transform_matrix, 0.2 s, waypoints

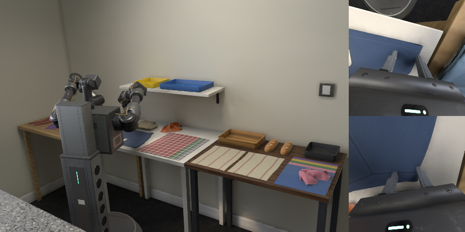R 578 -7 823, 0 0 -100, 31 95 0, 50. L 384 132 824, 0 0 -100, 31 95 0, 50. Base. Camera -1643 -1125 1645, 91 30 -29, 30 -95 -6
right matrix: -0.952 0.305 -0.005 0.578 0.305 0.952 -0.002 -0.007 0.004 -0.003 -1.000 0.823; gripper: 0.050
left matrix: -0.951 0.308 0.001 0.384 0.308 0.951 0.003 0.132 0.000 0.003 -1.000 0.824; gripper: 0.050
base: 0.000 0.000 0.000

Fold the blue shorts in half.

right matrix: -0.952 0.305 -0.005 0.578 0.305 0.952 -0.002 -0.007 0.004 -0.003 -1.000 0.820
left matrix: -0.951 0.308 0.001 0.384 0.308 0.951 0.003 0.132 0.000 0.003 -1.000 0.821
